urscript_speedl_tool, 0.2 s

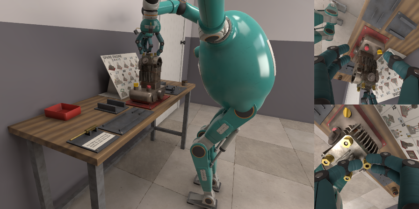R -61 87 1208, 0 100 0, -47 0 88, 9, tips 0 -16 130, 12 7 128, -12 15 132. L -32 61 930, 0 97 26, -100 0 0, 63, tips 0 41 145, 12 -39 147, -12 -39 147. Base. Camera 1063, 1 33 94, 100 -4 0

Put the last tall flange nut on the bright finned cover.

speedl(in_tool([-0.007, -0.010, 0.002, 0.00, 0.00, -2.25]), a=5) # right
rq_move(231) # right
set_thumb([0.000, 0.004, -0.005]) # right
set_index([0.000, 0.019, 0.005]) # right
set_middle([0.000, -0.003, -0.005]) # right
speedl(in_tool([0.000, 0.000, 0.000, 0.00, 0.00, 0.00]), a=5) # left
rq_move(127) # left
set_thumb([0.000, 0.000, 0.000]) # left
set_index([0.000, 0.000, 0.000]) # left
set_middle([0.000, 0.000, 0.000]) # left
set_base([0.000, 0.000, 0.00])
